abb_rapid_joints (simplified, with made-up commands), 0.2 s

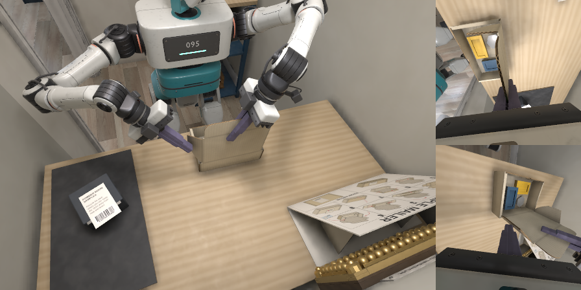R joints 81 54 -61 109 -79 71 -119, 494 -109 158, 27 62 -74, 1 76 64, 0. L joints 129 18 -121 71 -30 73 127, 517 19 202, -2 -42 -91, 100 -3 -1, 2. Torso joints 227. Base. Camera 867 -168 751, -50 21 -84, 31 95 6
T_ROB_R: MoveAbsJ [81.3,53.6,-60.6,108.6,-78.9,71.4,-119.0], v10, fine, tool0;
T_ROB_R: g_MoveTo 0.0;
T_ROB_L: MoveAbsJ [128.8,17.5,-120.9,70.7,-30.0,73.0,127.2], v10, fine, tool0;
T_ROB_L: g_MoveTo 2.4;
Set_torso [227.4];
Set_base [0.0,0.0,0.0];

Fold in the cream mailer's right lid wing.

T_ROB_R: MoveAbsJ [77.5,57.8,-60.0,118.9,-85.4,61.6,-111.0], v300, fine, tool0;
T_ROB_L: MoveAbsJ [129.1,17.7,-121.3,71.2,-30.3,72.0,128.2], v20, fine, tool0;
T_ROB_L: g_MoveTo 0.1;
